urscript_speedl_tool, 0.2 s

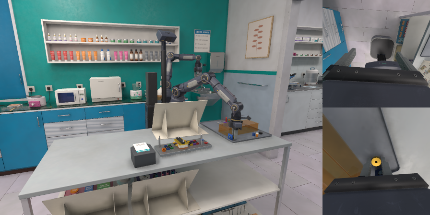R 527 518 1215, 0 100 0, -2 0 -100, 25. L 417 152 2079, 0 100 0, 26 0 -97, 110. Base. Camera 537, 0 23 97, 100 1 0

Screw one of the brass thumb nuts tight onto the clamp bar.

speedl(in_tool([-0.002, 0.003, -0.001, 0.00, 0.00, 0.00]), a=5) # right
rq_move(221) # right
speedl(in_tool([0.000, 0.000, 0.000, 0.00, 0.00, 0.00]), a=5) # left
rq_move(0) # left
set_base([0.000, 0.000, 0.00])
